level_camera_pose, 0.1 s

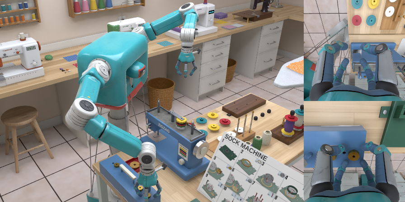R -19 974 949, 1 100 -1, -12 -1 -99, 43, tips 0 -29 123, 29 0 123, 0 28 123, -29 0 123. L 182 695 1557, 1 100 0, 99 -1 -14, 41, tips 0 27 123, 28 0 124, 0 -27 123, -28 0 123. Base. Camera 1058, 0 49 87, 100 0 0
R495743487501600499488499401043t500500500i500500500m500500500r500500500 L546674639501600500599499486041t500500500i500500500m500500500r500500500 B500500500

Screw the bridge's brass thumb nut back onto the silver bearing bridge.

R495743487501600499488499401038t500505500i494500500m500496500r505500500 Lt500501500
